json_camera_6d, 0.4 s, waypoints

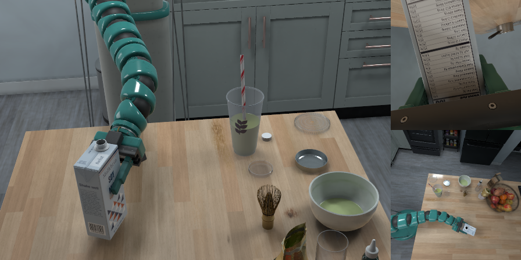R -201 118 1227, -30 79 -53, 94 16 -29, 57. Camera 928, -4 -83 -56
{"arm": {"position": [-0.201, 0.118, 1.227], "rotation": [0.151, 0.589, 0.794, 0.943, 0.155, -0.294], "gripper": 0.057}}

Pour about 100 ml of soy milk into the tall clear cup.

{"arm": {"position": [-0.201, 0.115, 1.227], "rotation": [0.149, 0.592, 0.792, 0.943, 0.156, -0.294], "gripper": 0.046}}
